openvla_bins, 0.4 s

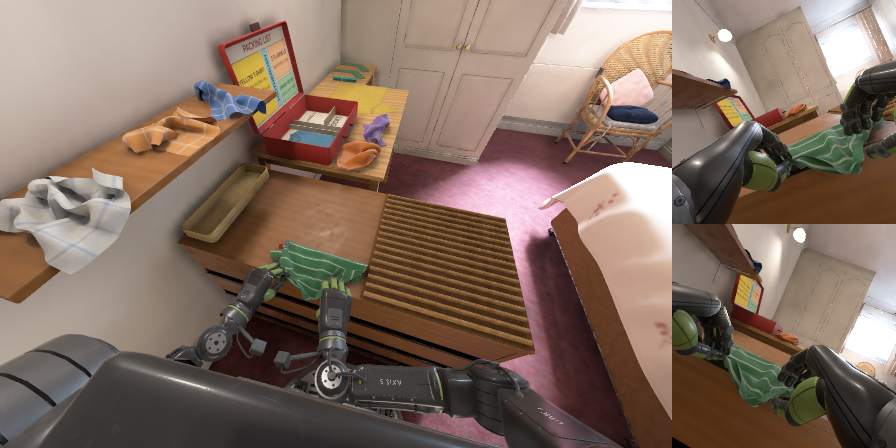R -32 189 617, -16 -6 99, 19 -98 -3, 24, tips 15 27 124, 21 66 125, 4 66 125, -13 67 122, -27 69 109. L -147 156 638, 43 2 90, -16 99 5, 0, tips 14 -47 121, 21 -59 125, 4 -58 124, -12 -54 122, -27 -56 109. Base. Head 12 50. Camera 1309, 0 -64 -77

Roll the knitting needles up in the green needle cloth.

128 134 118 123 129 129 81 128 127 128 128 130 128 128 129 128 128 130 128 128 131 128 123 131 132 135 123 124 0 128 128 128 128 128 128 128 128 128 128 128 128 128 128 128 128 128 128 128 128
